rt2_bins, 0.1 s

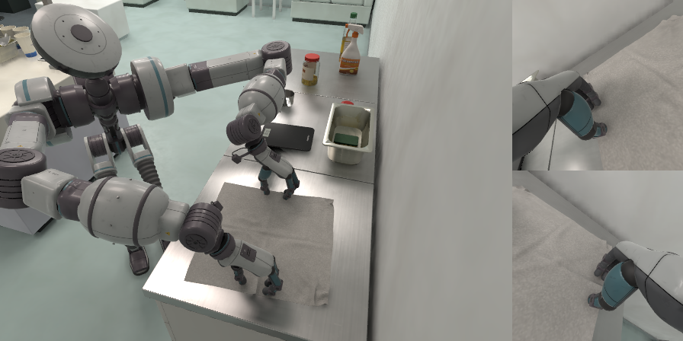R 916 205 21, -1 1 -100, 65 76 0, 46, tips 21 24 153, 30 90 155, 6 90 154. L 654 427 20, 1 -1 -100, -65 -76 0, 45, tips 21 -25 153, 30 -91 155, 6 -91 154. Camera 1319 -7 805, -67 36 -66, 47 88 0

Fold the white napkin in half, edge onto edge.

0 128 128 128 128 128 128 179 128 129 128 128 127 128 128 126 128 128 128 128 128 128 128 198 128 127 128 128 129 128 128 129 128
